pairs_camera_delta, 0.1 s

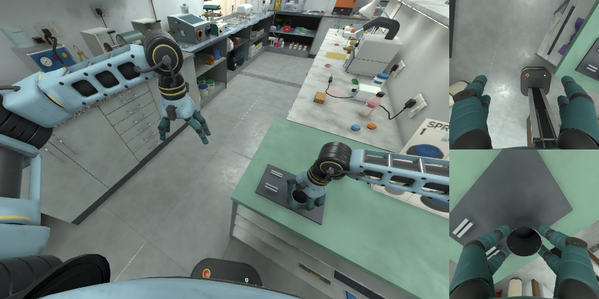R 268 169 536, 0 65 76, 35 71 -61, 40, tips 19 -28 131, 19 28 131, -19 28 131, -19 -28 131. L -121 -46 462, 0 65 76, 99 9 -8, 112, tips 19 66 131, 19 -66 131, -19 -66 131, -19 66 131. Base. Camera 578, 0 -65 -76

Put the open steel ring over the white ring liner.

R: position x=+6 y=-16 z=-13 grip=-15 thumb thumb_x=+0 thumb_y=+5 thumb_z=-1 index index_x=+0 index_y=-8 index_z=-2 middle middle_x=+0 middle_y=-8 middle_z=-2 ring ring_x=+0 ring_y=+8 ring_z=-2 | L: position x=+0 y=+0 z=+0 rotation rx=+0.1 ry=+0.0 rz=+0.0 | base forward=+0 left=+0 turn_left=+0.0
